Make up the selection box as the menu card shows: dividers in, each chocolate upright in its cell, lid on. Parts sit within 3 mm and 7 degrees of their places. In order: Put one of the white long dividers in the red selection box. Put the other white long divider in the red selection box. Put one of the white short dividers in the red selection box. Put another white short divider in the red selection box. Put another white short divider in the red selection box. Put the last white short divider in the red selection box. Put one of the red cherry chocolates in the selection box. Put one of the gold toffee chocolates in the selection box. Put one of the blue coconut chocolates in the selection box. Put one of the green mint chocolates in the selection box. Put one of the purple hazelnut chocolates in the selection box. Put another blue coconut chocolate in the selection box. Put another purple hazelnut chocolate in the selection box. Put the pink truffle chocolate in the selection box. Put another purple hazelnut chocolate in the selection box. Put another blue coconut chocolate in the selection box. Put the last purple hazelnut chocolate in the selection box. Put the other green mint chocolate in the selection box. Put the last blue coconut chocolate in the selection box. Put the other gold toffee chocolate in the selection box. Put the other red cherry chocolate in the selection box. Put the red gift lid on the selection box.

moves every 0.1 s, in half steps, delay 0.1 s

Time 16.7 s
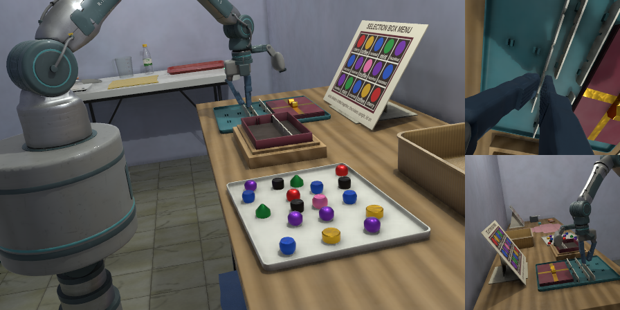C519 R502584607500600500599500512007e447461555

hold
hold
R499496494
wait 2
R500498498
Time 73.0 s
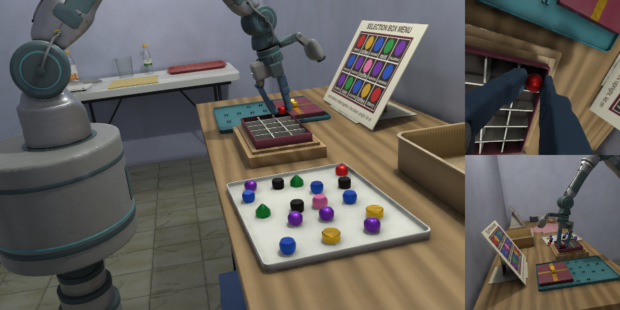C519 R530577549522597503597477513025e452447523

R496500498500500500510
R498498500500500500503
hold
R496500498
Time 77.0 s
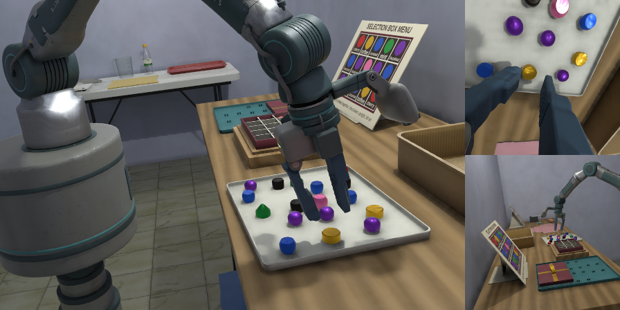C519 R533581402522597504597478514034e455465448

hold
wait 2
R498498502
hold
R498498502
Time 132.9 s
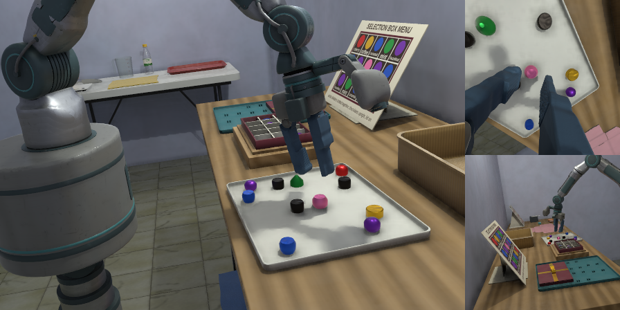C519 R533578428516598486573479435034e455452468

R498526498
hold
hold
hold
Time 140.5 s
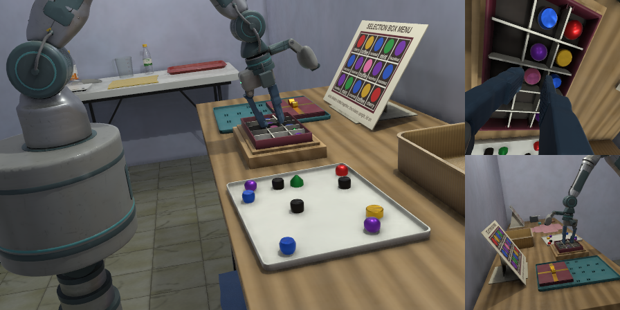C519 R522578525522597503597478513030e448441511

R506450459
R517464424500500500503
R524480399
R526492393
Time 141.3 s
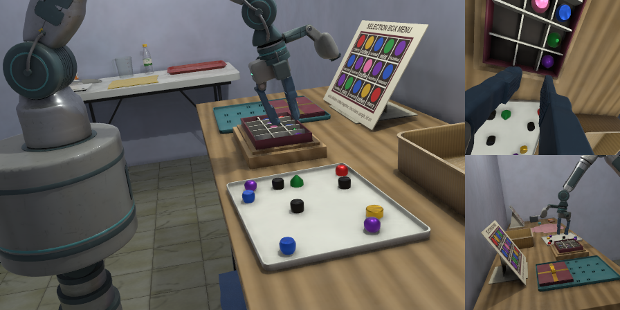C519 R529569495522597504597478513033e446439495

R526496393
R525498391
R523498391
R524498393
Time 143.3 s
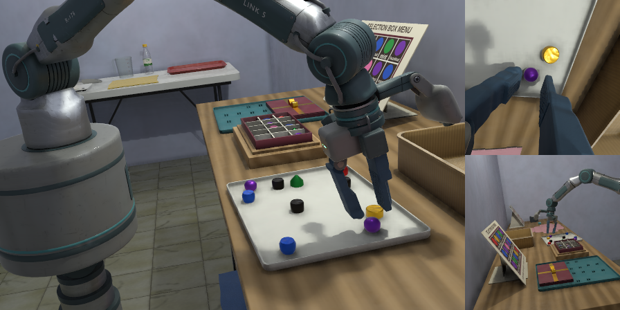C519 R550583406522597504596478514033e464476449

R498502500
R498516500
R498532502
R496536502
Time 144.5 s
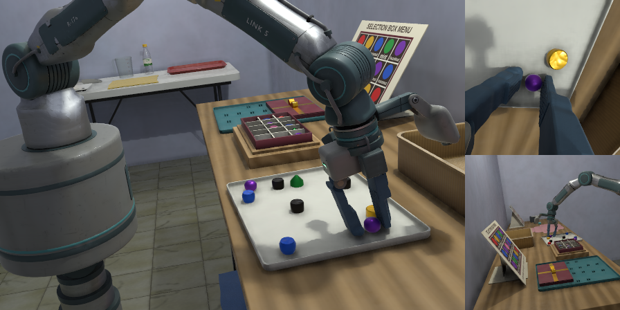C519 R550591406522597503596478514026e466480448

hold
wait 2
R498472502
R498446504
R495414515
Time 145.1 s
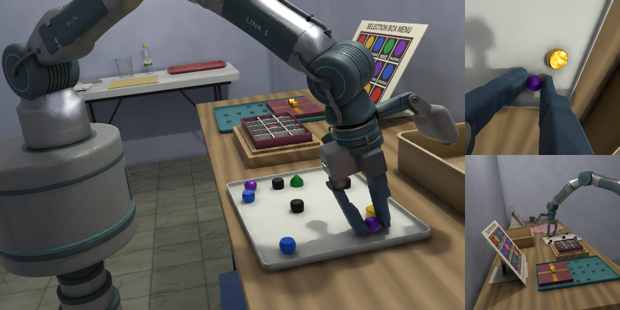C519 R550590406522597503596478514025e465479449

R489404531
R482414560
R474442585
R472470603
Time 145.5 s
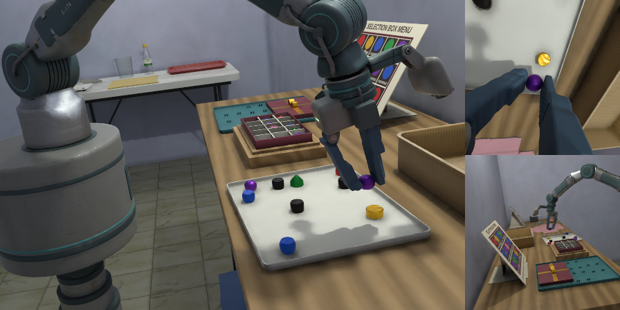C519 R549572413523597503596477514025e460466454

R471488609
R469496612
R469496612
R469496612
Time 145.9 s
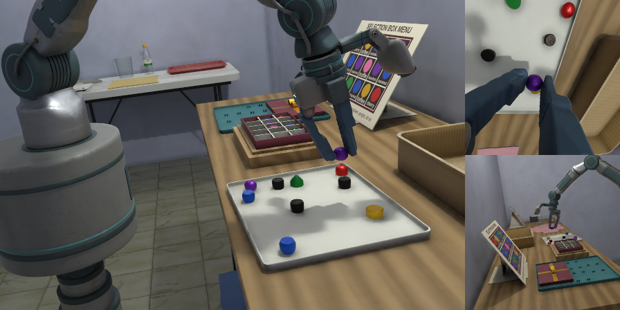C519 R543569435523597503596477514025e456453467

R469498612
R469498612
R469496612
R469496612
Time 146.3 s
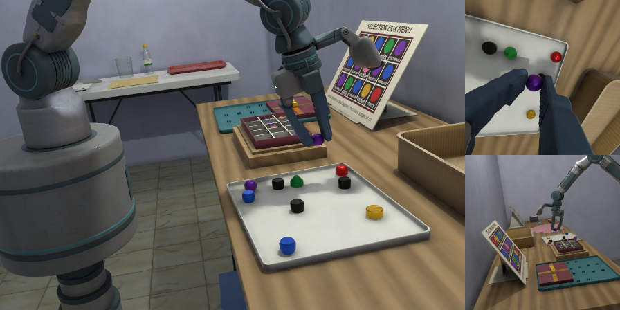C519 R537569458523597503596477514025e452445478

R469498612
R469498612
R469496612
R469496614
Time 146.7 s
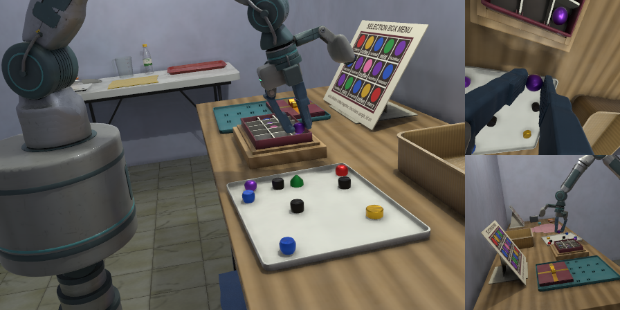C519 R531569481523597502596477514025e448440489

R469498612
R469502610
R472506603
R479520572
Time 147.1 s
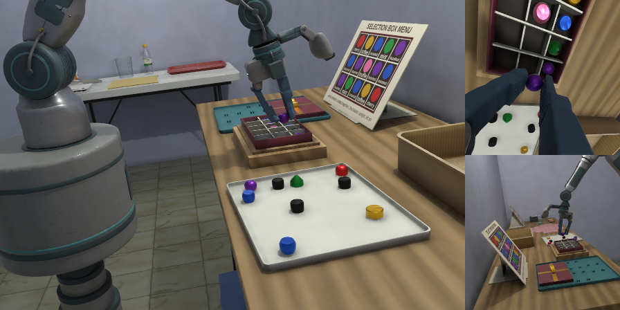C519 R525569507523597502596477514025e444437503

R488532539
R495526513
hold
hold
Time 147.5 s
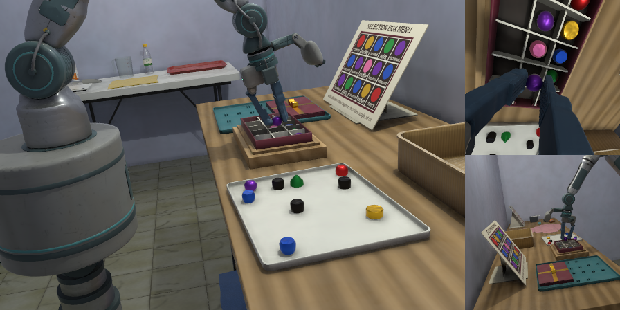C519 R523575515522597503596478514025e447439505

hold
R496504500
R496512500
R496514500500502500500
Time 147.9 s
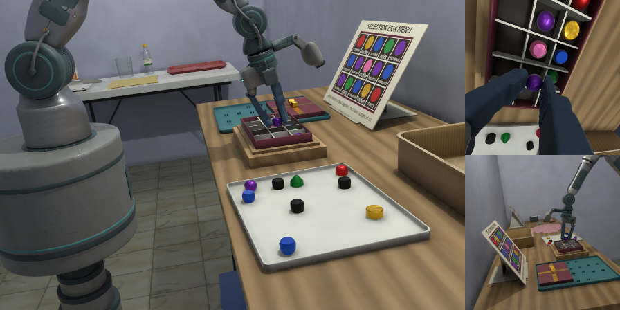C519 R523575514522597503596477514025e447439505

R498512500
hold
R498502500500500500510
R496498500500500500503
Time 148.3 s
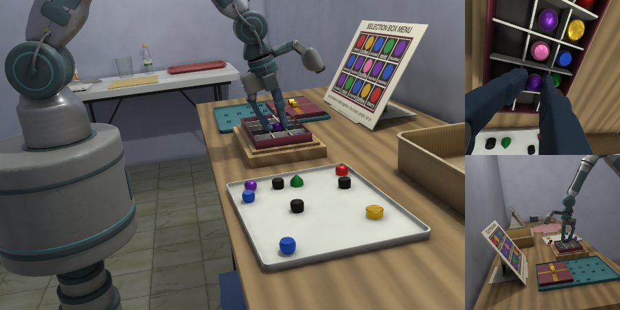C519 R523578514522597503597477513025e449441505

hold
hold
hold
hold
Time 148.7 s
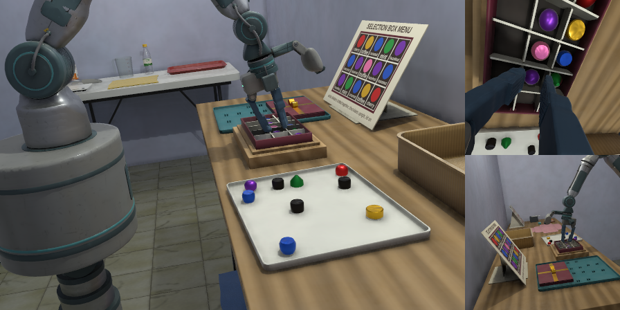C519 R523578514522597503597478513028e449441505

hold
R498474500
R497454492
R496448460500506500500
R493462424500512500504
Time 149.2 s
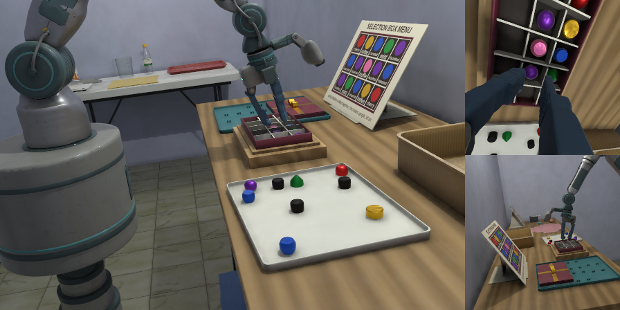C519 R523572513522597503597478513028e446439505

R494478398500518500500
R491492390500518500500
R491498390500518500500
R491498390498518500500
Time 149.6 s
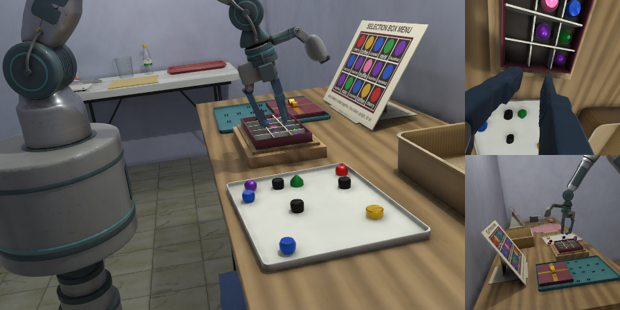C519 R521569490522597501597478500032e442436494

R493498390498520500500
R491498388498518500500
R491498388498518500500
R491496388498518498500
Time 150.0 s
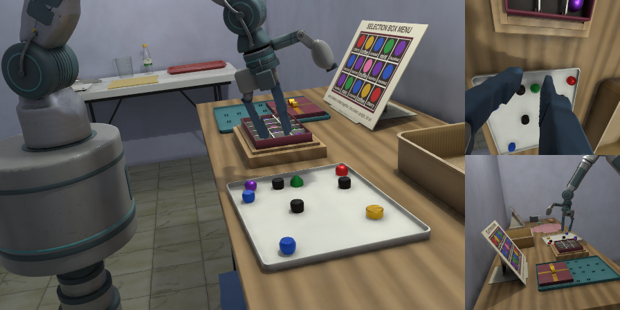C519 R520569469522598498597478488032e442436487

R491496390498520498500
R491498390498520500500
R491498390498518500500
R491498390498518500500
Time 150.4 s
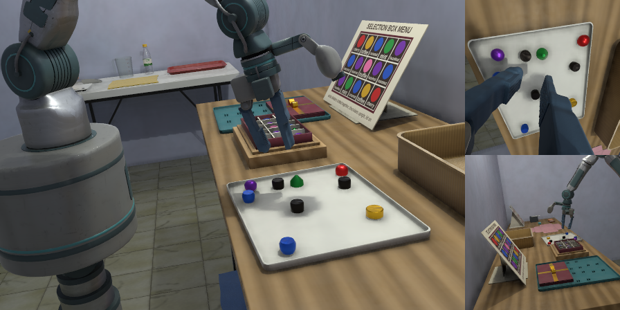C519 R518569446522597495594478475032e441438477

R489496391498518500500
R491496390498518500500
R491498390498518500500
R491498390498520500500
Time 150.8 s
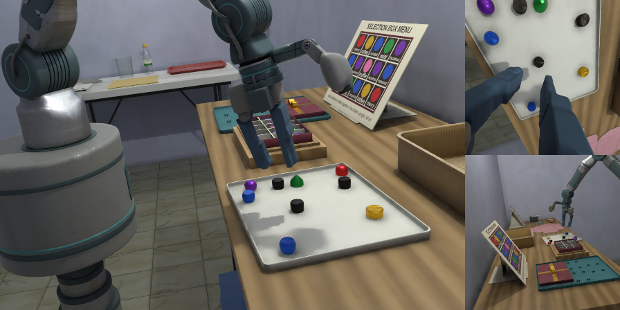C519 R517569423521598492590478463032e442442467

R491502390498520500500
R492512394498518498500
R491538410498514498500
R493562432498512500500
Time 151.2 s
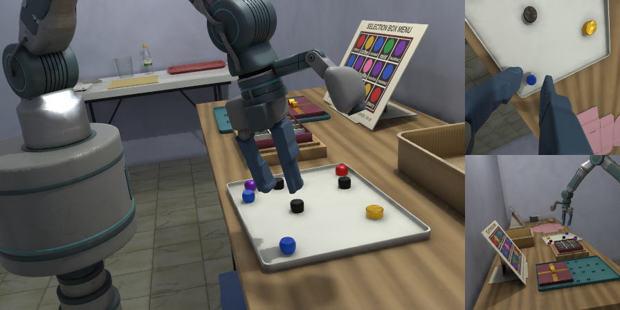C519 R515571401520598490585478451032e443448456

R496564462
R498550484
R498526498
hold
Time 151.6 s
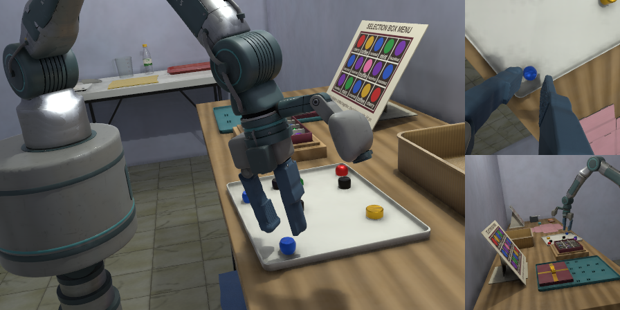C519 R515583394519598489583478448032e447457448

hold
hold
R496516504
R496534504
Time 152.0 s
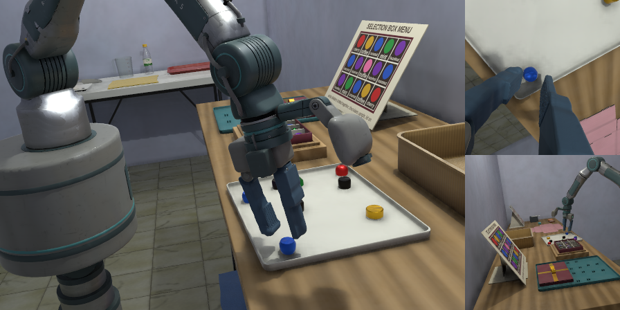C519 R515584394519597488583478448032e448458447

R496538504
R496526502
R496510502
hold
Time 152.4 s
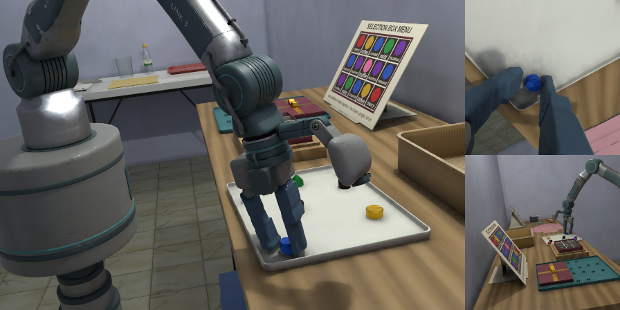C519 R514591394519598488583478448032e450461446

hold
R498498500500500500489
hold
hold
hold
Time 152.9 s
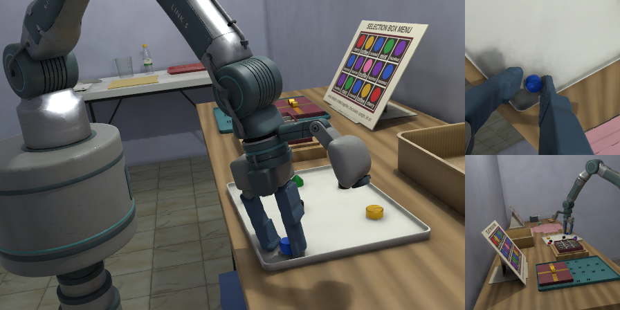C519 R514591394519598488583478448026e450461446

hold
hold
R496496502
hold
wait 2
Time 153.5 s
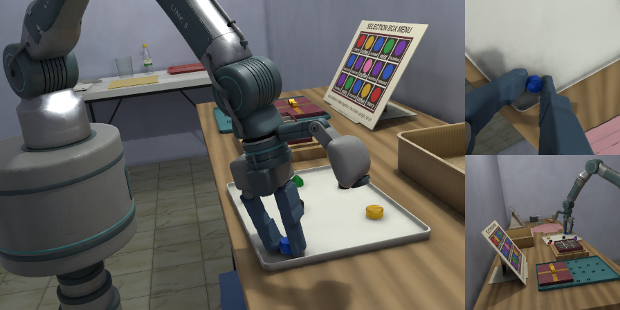C519 R514591394519598488583478448024e450461446

R498474500
R498446504
R500416516500498498500
R501406534500494498500
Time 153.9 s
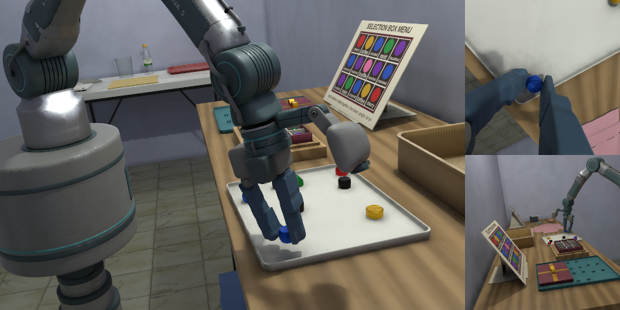C519 R514584395519597488583478449024e448458447

R504416562500490500500
R504438586500484502500
R508466604500482502500
R509484610502480500500
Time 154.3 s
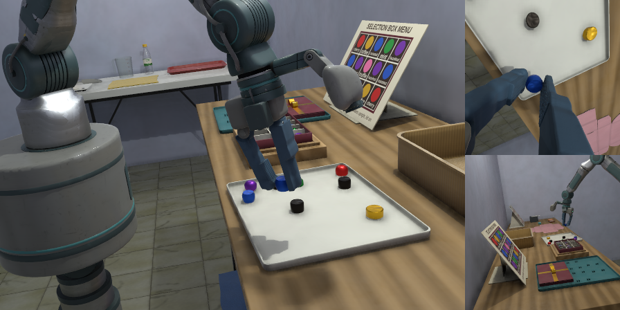C519 R516569409520597489587477456024e443447457

R509496614502480500500
R509496614502478500500
R507498614502478500500
R507498614502480500500
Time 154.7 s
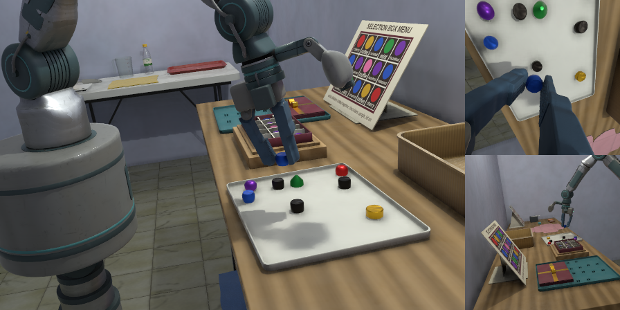C519 R518569432521597492593477470024e442441468

R507498614502480500500
R509496614502478500500
R507496614502478500500
R509498614502480500500
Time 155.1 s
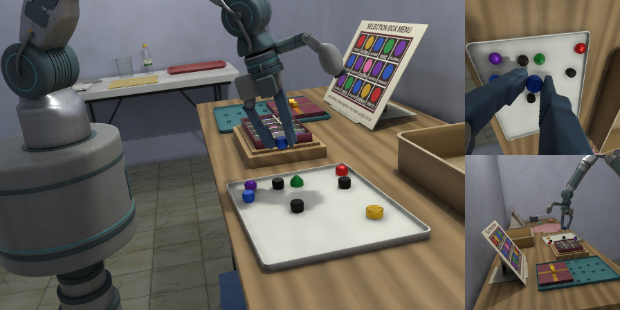C519 R521569459522597496596478486024e442438481

R509498614502480500500
R509498614502480500500
R507496616502478500500
R507498614502478500500
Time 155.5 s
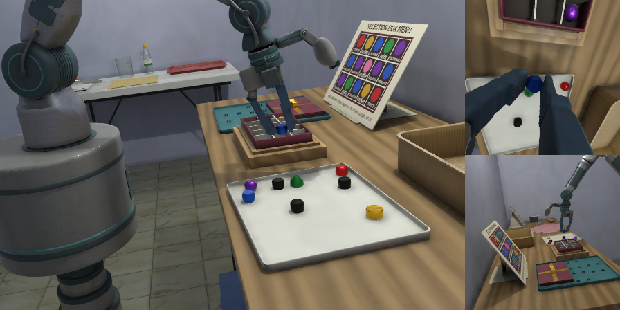C519 R523569479522597499597478498024e443437489

R507502612502480500500
R506508604502482500500
R503522574502486500500
R502532538
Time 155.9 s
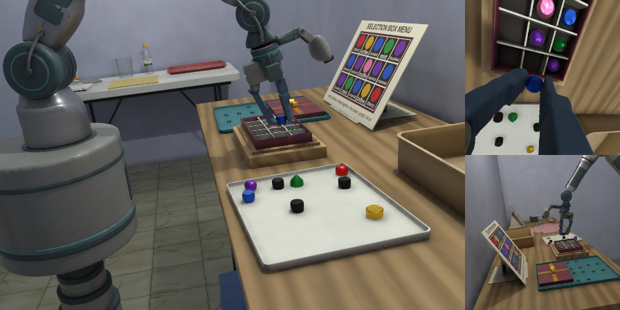C519 R525571502522598502597478512024e446438499

R499524512
hold
hold
R498496500
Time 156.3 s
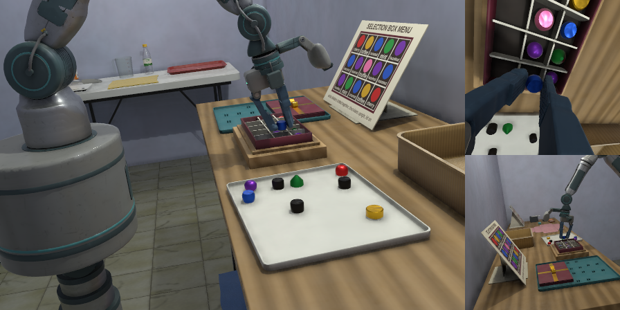C519 R525574504522597503597478513024e448440500

hold
R500504500
R498512500
R498514500
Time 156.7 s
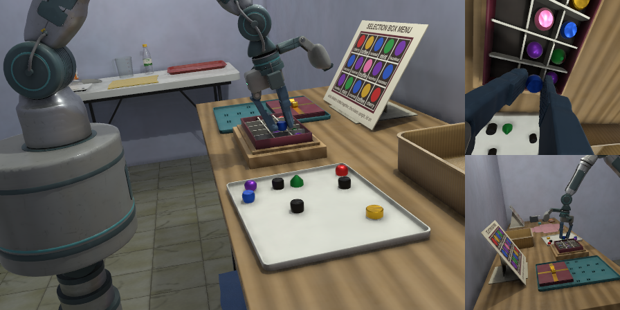C519 R525575504522597503597478513024e448440500

R498512500
R498506500
R498502500498498498510
hold
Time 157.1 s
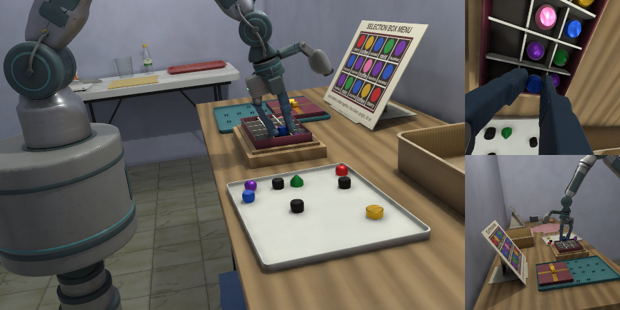C519 R525578504522597503597478513024e450441500

R496496500500500500500
hold
R492498501
R492498501500500500495
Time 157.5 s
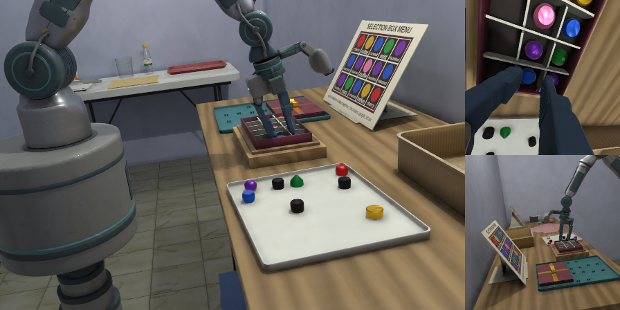C519 R526578504523597503596477513032e450441500

hold
hold
hold
hold
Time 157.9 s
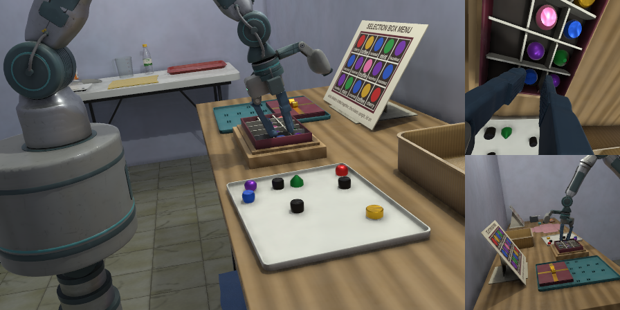C519 R525578504523597503596477513027e450441500

R498474498
R493454493
R480448464
R465462433500500500505
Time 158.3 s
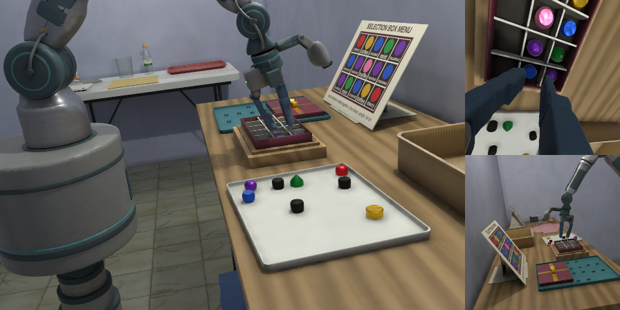C519 R524572503523597503596477513027e447439500

R457478410
R452492402
R452498400
R452498400
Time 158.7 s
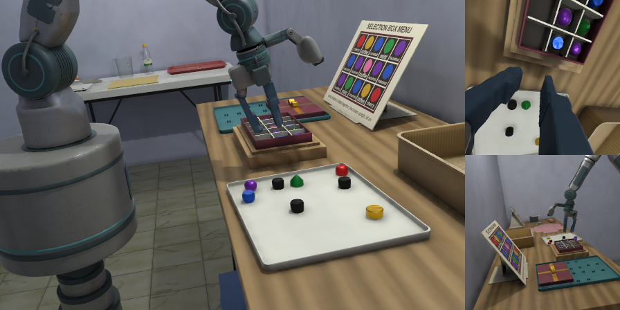C519 R516569484523597504596477513032e439434492

R452502400
R454512402
R460538416
R467560435
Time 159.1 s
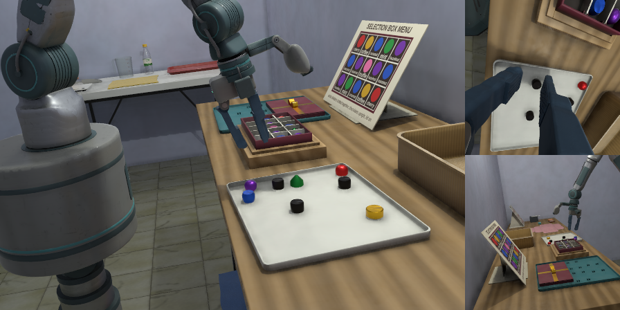C519 R506570464523597504596477513032e435433482

R480566462
R490552485
R494528497
R496508500498500500500
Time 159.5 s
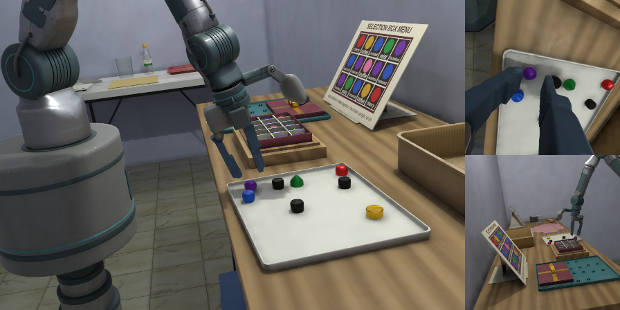C519 R503583457522597504596477513032e442439474

hold
hold
R496516500
R496534502
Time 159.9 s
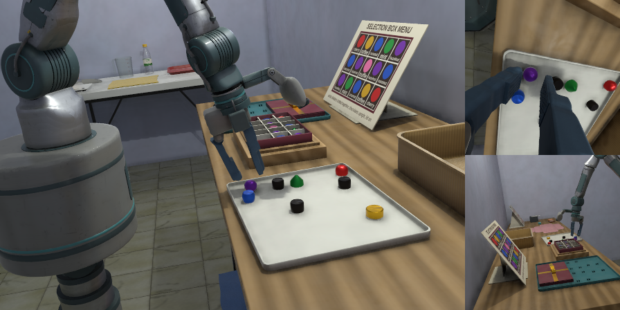C519 R503583457522597503596477513032e442439474

R496536502
R496526500
hold
R496502500
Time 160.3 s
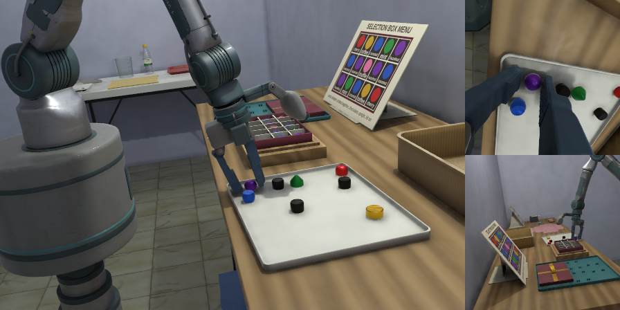C519 R503591457522597503597478513032e447443473

hold
hold
R498498500498500500489
hold
R498498500500500500500
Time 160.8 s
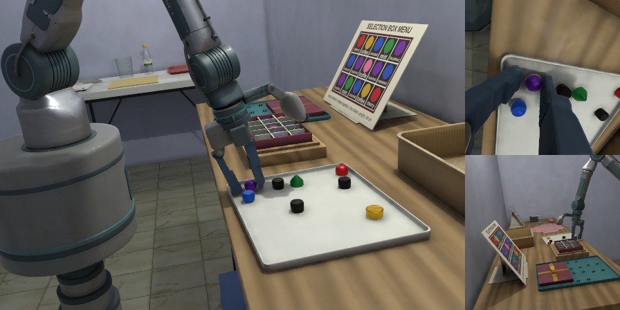C519 R503591457522597503597478513032e447443472

hold
hold
hold
R498472502
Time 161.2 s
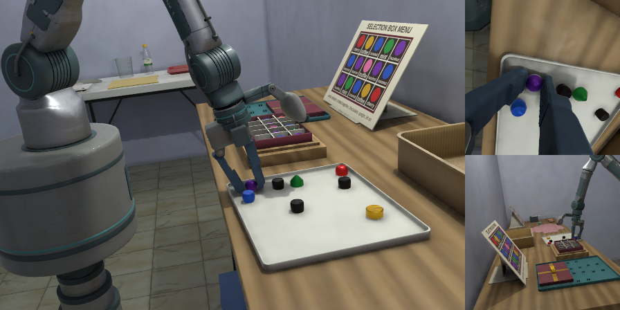C519 R503591457522597503597478513025e447444472

R496444504
R498416516
R497406534
R500418564
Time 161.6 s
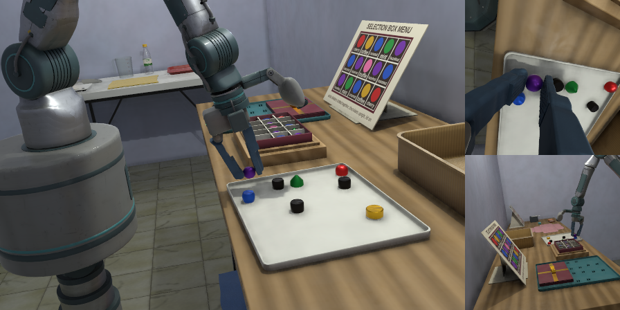C519 R503581458523597503596477513025e441438476

R501444592
R505472610
R505488614
R503496616
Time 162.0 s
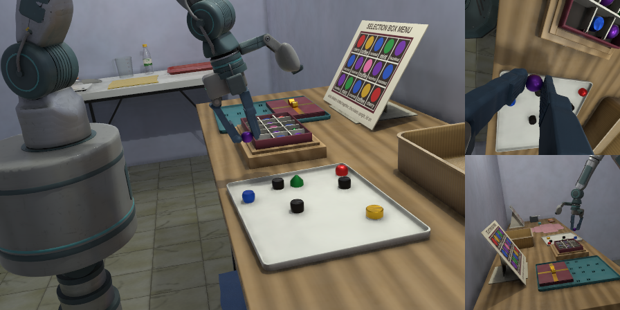C519 R504569475522598502597478513025e432431487

R502498618
R502498618
R504498618
R504498618
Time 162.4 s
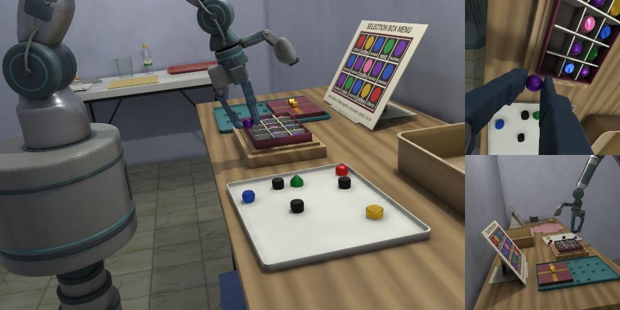C519 R505569499522598501597478514025e432430498

R504498618504500500500
R502500618
R502500618
R504500618
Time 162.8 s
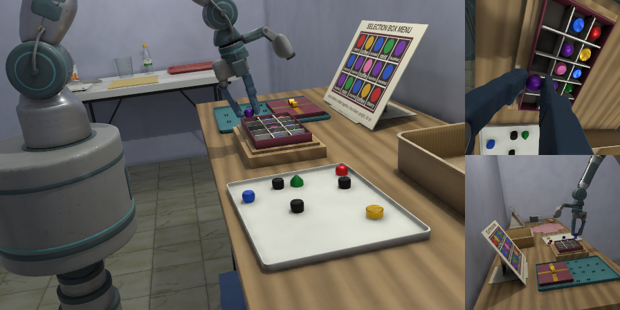C519 R506569522522597502597478513025e433431508

R503504610
R502520578
R500532544
R500524516
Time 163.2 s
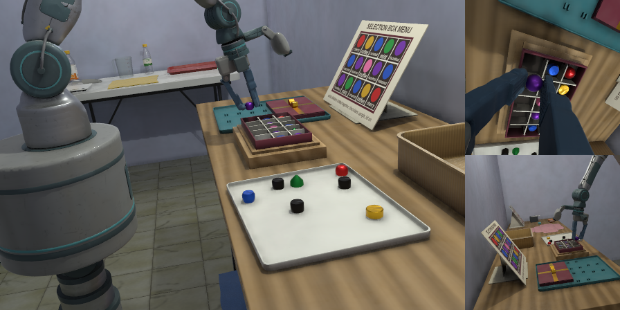C519 R507570544522597502597478513025e436435519

hold
R498498498
hold
hold
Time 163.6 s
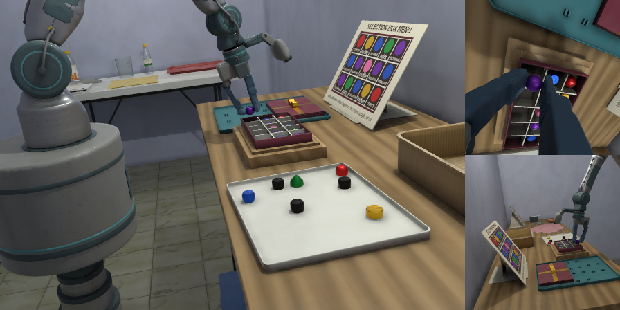C519 R507574546522597503597477513025e438436520

hold
hold
R500498498
hold
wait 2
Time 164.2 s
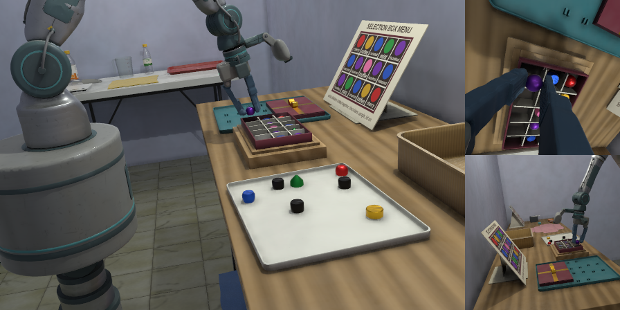C519 R508574546522597503597477513025e438436520

R498504498
R498512498
R500516498
R500514498
hold
